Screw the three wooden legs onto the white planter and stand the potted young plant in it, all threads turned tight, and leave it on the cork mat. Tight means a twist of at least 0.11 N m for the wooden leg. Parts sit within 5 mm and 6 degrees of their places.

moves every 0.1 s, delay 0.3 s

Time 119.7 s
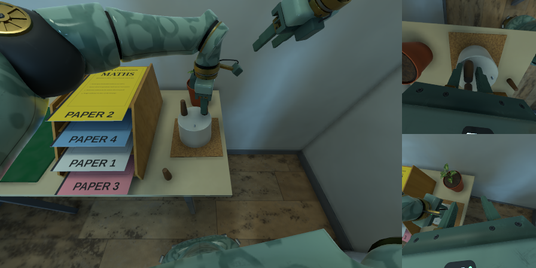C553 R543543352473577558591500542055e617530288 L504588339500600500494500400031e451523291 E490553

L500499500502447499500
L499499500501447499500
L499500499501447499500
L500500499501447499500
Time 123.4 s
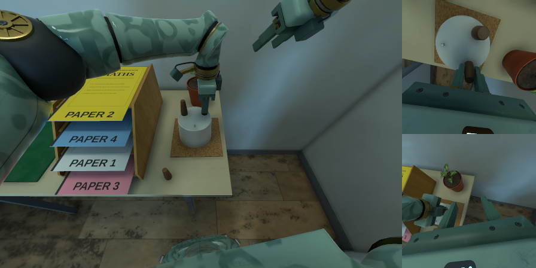C553 R543543352473577558591500542055e617530289 L504588340501600501505499600022e450525292 E490553

L499506499498554501500
L499506499498554502500
L499506499498554503500
L499506499498554503500
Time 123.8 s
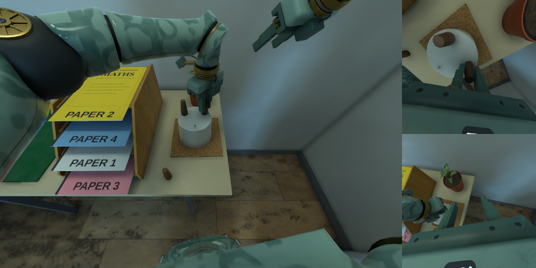C553 R543543352473577558591500542055e617530289 L504588340501600502576498565022e450525292 E490553

L499507499498554502500
L499507499499555502500
L499506499499554502500
L499506499499554502500
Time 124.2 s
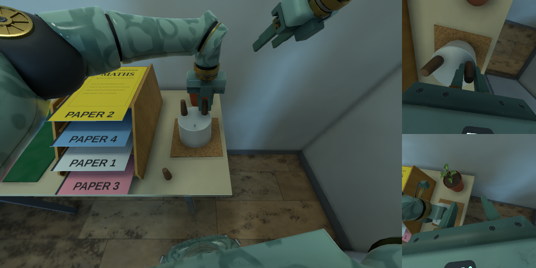C553 R543543352473577558591500542055e617530289 L504588340501600501600499490022e450524292 E490553

L499507499499554502500
L498507499499554502500
L498506499499554502500
L498506499499551502500
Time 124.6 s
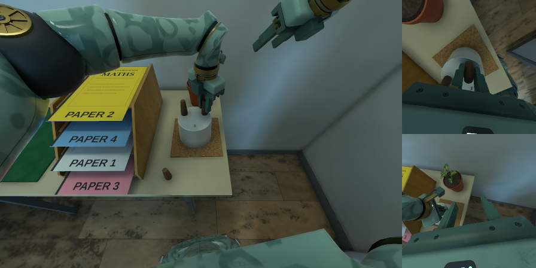C553 R543543352473577558591500542055e617530289 L504588340501600501561500421022e450524292 E490553

L499506499499538502500
L499507499499524502500
L499506499499518501500
L498506499499516501500
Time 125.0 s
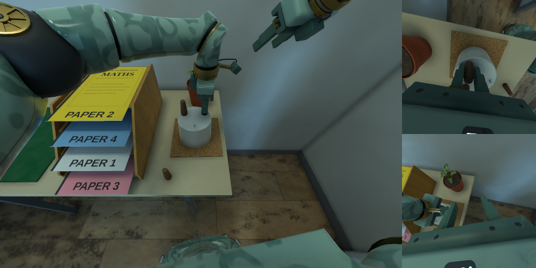C553 R543543352473577558591500542055e617530289 L504588340501600501490501401022e450524292 E490553

L498506499499516501500
L498507499499516501500
L499506499499517501500
L499506499499517501500
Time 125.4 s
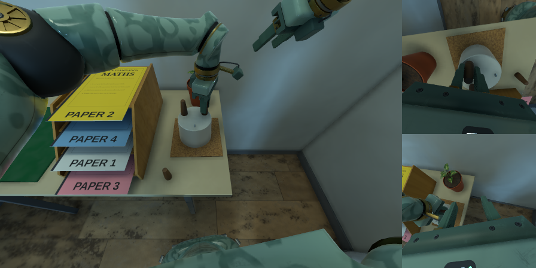C553 R543543352473577558591500542055e617530289 L504588340501600501464502407022e451523292 E490553

L499507499499516502500
L498506499498515502500
L498506499498512501500
L498506499499509501500
